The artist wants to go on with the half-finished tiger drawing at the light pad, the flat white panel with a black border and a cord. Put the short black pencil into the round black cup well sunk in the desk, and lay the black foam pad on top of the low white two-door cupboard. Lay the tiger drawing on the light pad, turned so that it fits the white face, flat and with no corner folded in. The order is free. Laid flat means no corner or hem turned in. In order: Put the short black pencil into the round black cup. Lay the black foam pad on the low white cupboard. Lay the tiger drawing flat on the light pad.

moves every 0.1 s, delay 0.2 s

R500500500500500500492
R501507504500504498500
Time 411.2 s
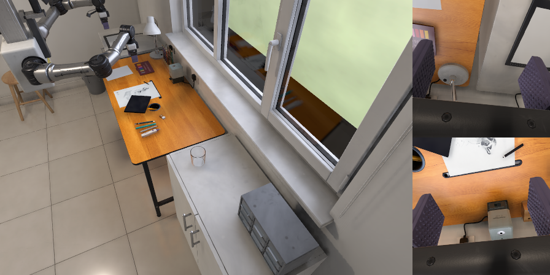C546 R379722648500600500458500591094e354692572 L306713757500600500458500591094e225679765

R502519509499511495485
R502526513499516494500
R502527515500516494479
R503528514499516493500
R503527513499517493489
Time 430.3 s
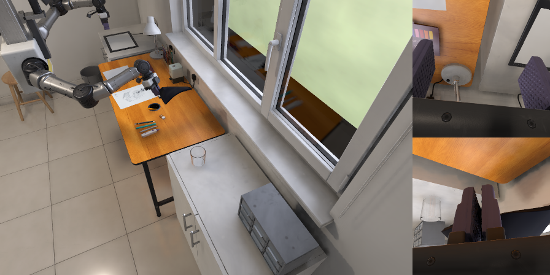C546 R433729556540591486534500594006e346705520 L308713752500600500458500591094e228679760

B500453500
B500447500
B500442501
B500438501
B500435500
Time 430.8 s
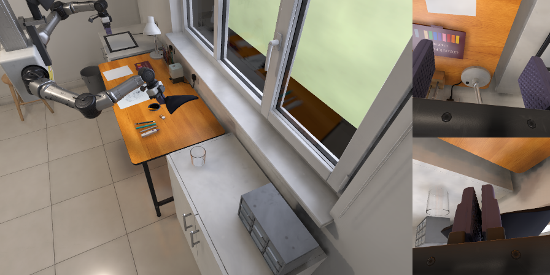C546 R443729534540591486534500594006e357705498 L318713730500600500458500591094e238679738

B500432500
B500431500
B500430500
B500430500
B500430500
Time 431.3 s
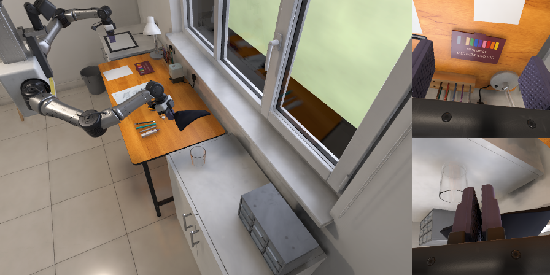C546 R458729501540591486534500594006e372705465 L334713697500600500458500591094e253679705

B500431500
B500434501
B500437501
B499440500
B499444500
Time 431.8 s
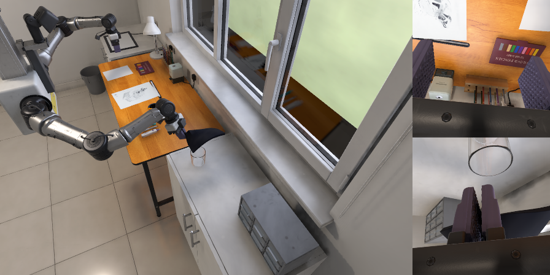C546 R475729466540591486534500594006e389705431 L350713662500600500457500591094e269679670

B500450500
B500455500
B500461500
B500468500
B500475500
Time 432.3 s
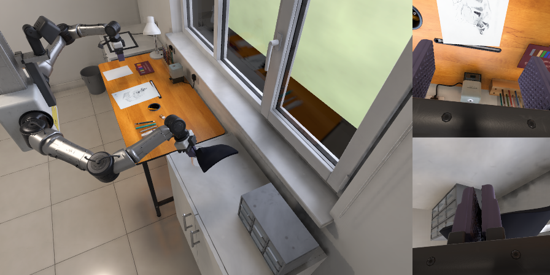C546 R487729439540591486534500594006e401705404 L362713635500600500457500591094e282679643

B500482500
B500489500
hold
hold
hold
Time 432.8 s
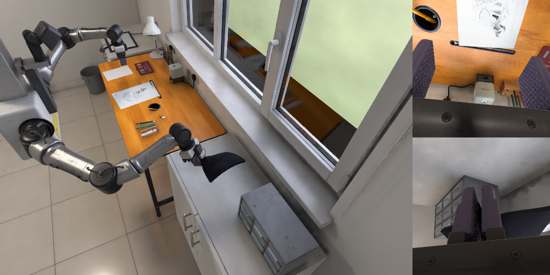C546 R493729428540591486534500594006e406705392 L368713624500600500457500590094e287679632

hold
hold
hold
hold
hold
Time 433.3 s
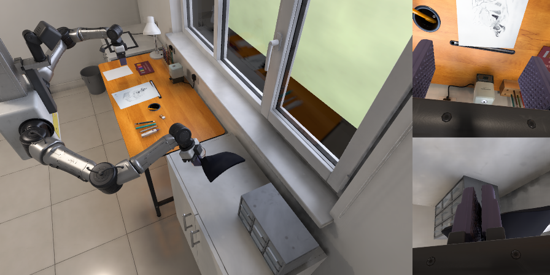C546 R493729428540591486534500594006e406705392 L368713624500600500457500590094e287679632

R498520500500500501500 L498509501505506499495
R495540500501500502500 L497518503509512497489
R492548500501500503500 L495522503511515497500
R492546501501500505500 L495521503511515497484
R493545503503500507500 L497521503511514497500
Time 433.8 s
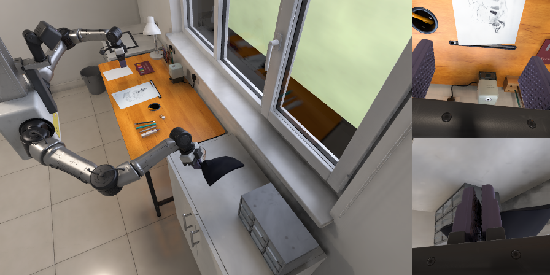C546 R492738428538591486534500594006e406708391 L367717625502600507466494594094e285680632

R492545504504500510500 L498520503511514497492
R491543503504500512500 L497520503511515497500
R491539503504500512500 L496521502510515497495
R493531503504500512500 L496521502510514497500
R495522502504500510540 L497520503511514497495
